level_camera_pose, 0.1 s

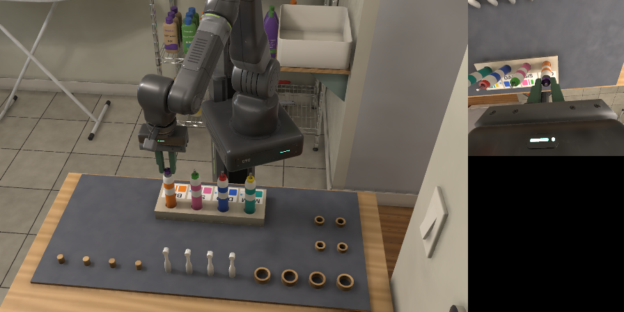R -171 855 947, 0 100 0, -99 0 11, 18. Base. Camera 1026, 0 65 76, 100 0 0
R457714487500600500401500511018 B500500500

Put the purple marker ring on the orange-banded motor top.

R457715487500600500401500511000
